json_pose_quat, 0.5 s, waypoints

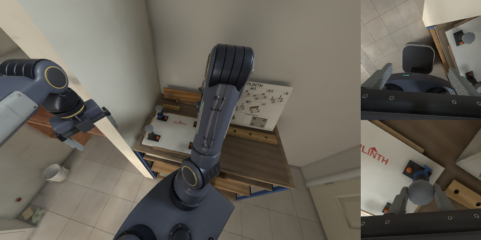R 256 -512 139, 0 0 -100, -41 -91 0, 48. L 377 -15 366, 0 0 -100, 0 -100 0, 110. Base. Head -46 52. Camera 23 -56 727, 42 -44 -79, -73 -69 0
{"right": {"position": [0.256, -0.512, 0.139], "rotation": [0.002, -0.977, 0.212, 0.000], "gripper": 0.048}, "left": {"position": [0.377, -0.015, 0.366], "rotation": [0.001, -1.000, 0.000, 0.001], "gripper": 0.110}, "base": [0.000, 0.000, 0.000], "head": [-0.811, 0.909]}

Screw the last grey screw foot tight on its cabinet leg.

{"right": {"position": [0.257, -0.512, 0.138], "rotation": [-0.001, -0.949, 0.314, -0.003], "gripper": 0.063}, "left": {"rotation": [0.000, -1.000, 0.000, 0.000]}, "head": [-0.810, 0.908]}
